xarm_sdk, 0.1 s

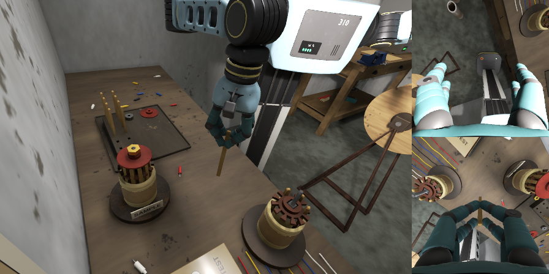R 493 -370 1123, -1 0 -100, -35 -94 1, 0, tips 19 -7 130, 19 6 130, -19 10 131, -19 -12 131. L 421 150 1259, 1 0 -100, 0 -100 0, 112, tips 19 66 131, 19 -66 131, -19 -66 131, -19 66 131. Base. Camera 819 -469 1390, -76 13 -63, 7 99 11
right.set_servo_cartesian([493.1, -369.9, 1123.4, 179.7, 0.3, -20.7])
right.set_gripper_position(0)
right.move_thumb(18.6, -7.0, 130.4)
right.move_index(18.6, 6.4, 130.1)
right.move_middle(-18.6, 10.3, 131.4)
right.move_ring(-18.6, -12.1, 131.2)
left.set_servo_cartesian([421.2, 149.9, 1258.7, 180.0, -0.3, 0.0])
left.set_gripper_position(850)
left.move_thumb(18.6, 66.1, 131.0)
left.move_index(18.6, -66.1, 131.0)
left.move_middle(-18.6, -66.1, 131.0)
left.move_ring(-18.6, 66.1, 131.0)
base.move(0.0, 0.0, 0.0)

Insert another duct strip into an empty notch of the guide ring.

right.set_servo_cartesian([536.2, -310.4, 1136.5, 180.1, 0.1, -13.7])
right.move_thumb(18.6, -6.1, 129.2)
right.move_index(18.6, 4.1, 128.8)
right.move_middle(-18.6, 4.1, 129.2)
right.move_ring(-18.6, -6.7, 129.1)
left.set_servo_cartesian([421.4, 150.2, 1258.6, 179.9, -0.3, 0.0])
